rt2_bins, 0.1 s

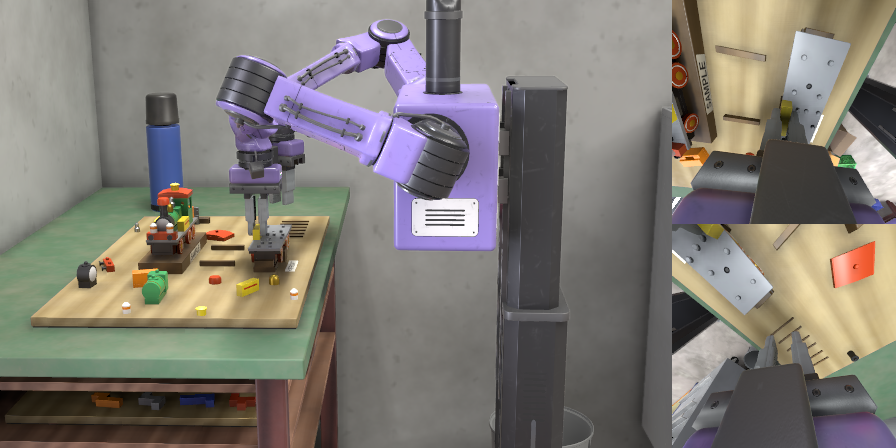R 384 -237 107, 0 0 -100, 88 -47 0, 23. L 404 -75 81, 0 0 -100, -100 -4 0, 12. Base. Camera 53 1684 526, 11 -96 -24, -99 -11 -2

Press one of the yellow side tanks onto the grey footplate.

0 128 128 128 128 128 128 193 128 128 127 128 128 128 255 128 128 128
